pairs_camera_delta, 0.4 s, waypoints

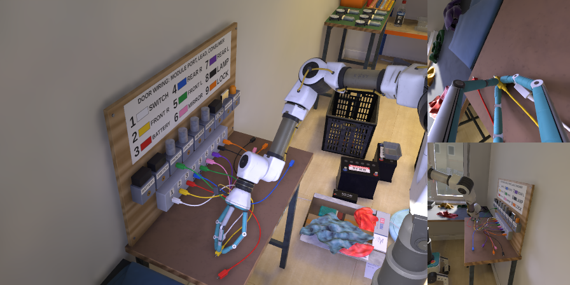R 21 343 1264, -37 93 -7, 38 22 90, 7, tips 0 -7 198, 11 4 199, -11 4 199. Base. Camera 1025, 0 -82 -58

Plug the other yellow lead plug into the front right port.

position x=+4 y=-76 z=-45 rotation rx=-0.7 ry=+7.5 rz=+5.8 grip=-7 thumb thumb_x=+0 thumb_y=+9 thumb_z=-3 index index_x=-20 index_y=-8 index_z=-9 middle middle_x=+20 middle_y=-9 middle_z=-9 | base forward=+0 left=+0 turn_left=+0.0
